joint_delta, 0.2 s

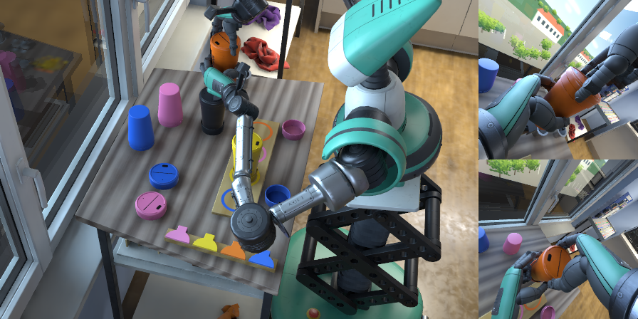R joints 152 25 -109 100 100 -106 114, 479 -102 324, 1 -1 -100, 61 -79 2, 75, tips 10 5 124, 26 94 127, 7 96 125, -10 43 56, -22 42 51. L joints 74 41 -67 125 29 -32 128, 478 -109 251, -3 -98 -19, -100 4 -1, 57, tips 15 -11 124, 24 -84 126, 7 -83 126, -10 -43 56, -22 -42 51. Torso joints 183. Base. Camera 173 1259 1333, 12 -68 -72, -97 -23 5

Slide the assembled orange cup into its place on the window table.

R497484494479512481533485t522554484i494479500m498466494r500500500l500500500 L484494512510469474519485t506446481i497531493m498529490r500500499l500500500
